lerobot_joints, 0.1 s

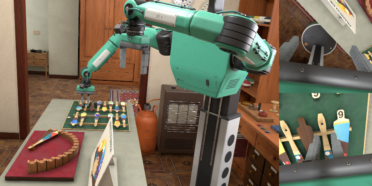R joints 65 101 -116 83 -74 41 -80, 223 -771 50, 1 0 -100, 80 -60 1, 23. L joints 106 17 -86 99 106 -97 83, 499 -9 460, 0 0 -100, 0 -100 0, 110. Torso joints 753. Base. Camera 1213 806 672, -65 -70 -27, -74 66 7
{"right_j1.pos": 64.8, "right_j2.pos": 100.8, "right_j3.pos": -116.0, "right_j4.pos": 82.5, "right_j5.pos": -73.9, "right_j6.pos": 40.9, "right_j7.pos": -80.1, "right_grip.pos": 21, "left_j1.pos": 105.6, "left_j2.pos": 17.0, "left_j3.pos": -85.7, "left_j4.pos": 99.0, "left_j5.pos": 106.5, "left_j6.pos": -96.5, "left_j7.pos": 83.5, "left_grip.pos": 100, "t1.pos": 753.1, "forward.pos": 0.0, "left.pos": 0.0, "turn_left.pos": 0.0}

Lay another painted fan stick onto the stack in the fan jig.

{"right_j1.pos": 64.6, "right_j2.pos": 100.5, "right_j3.pos": -116.3, "right_j4.pos": 82.3, "right_j5.pos": -73.8, "right_j6.pos": 40.4, "right_j7.pos": -79.9, "right_grip.pos": 21, "left_j1.pos": 105.7, "left_j2.pos": 17.0, "left_j3.pos": -85.7, "left_j4.pos": 99.0, "left_j5.pos": 106.5, "left_j6.pos": -96.5, "left_j7.pos": 83.5, "left_grip.pos": 100, "t1.pos": 753.1, "forward.pos": 0.0, "left.pos": 0.0, "turn_left.pos": 0.0}
